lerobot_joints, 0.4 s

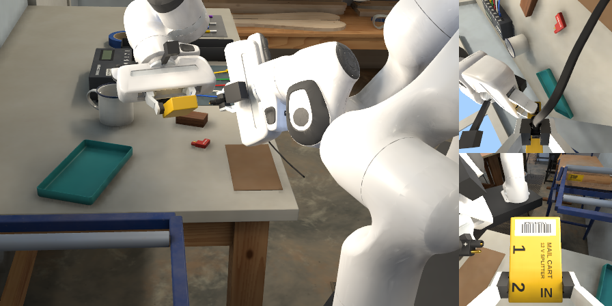R joints 15 57 25 64 39 91 61, 570 128 154, -73 54 -42, 60 80 0, 50. L joints -57 -40 110 155 39 -26 98, 484 81 171, 87 -2 -50, -46 34 -82, 9. Camera -116 1102 684, 44 -77 -47, -86 -52 4
{"right_j1.pos": 14.7, "right_j2.pos": 57.1, "right_j3.pos": 24.7, "right_j4.pos": 63.6, "right_j5.pos": 38.5, "right_j6.pos": 90.6, "right_j7.pos": 60.5, "right_grip.pos": 62, "left_j1.pos": -57.2, "left_j2.pos": -40.0, "left_j3.pos": 109.9, "left_j4.pos": 155.0, "left_j5.pos": 39.0, "left_j6.pos": -26.1, "left_j7.pos": 97.7, "left_grip.pos": 11}

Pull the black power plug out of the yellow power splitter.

{"right_j1.pos": 14.7, "right_j2.pos": 57.1, "right_j3.pos": 24.7, "right_j4.pos": 63.5, "right_j5.pos": 38.5, "right_j6.pos": 90.6, "right_j7.pos": 60.5, "right_grip.pos": 50, "left_j1.pos": -57.2, "left_j2.pos": -39.9, "left_j3.pos": 109.9, "left_j4.pos": 155.1, "left_j5.pos": 39.0, "left_j6.pos": -26.1, "left_j7.pos": 97.7, "left_grip.pos": 0}
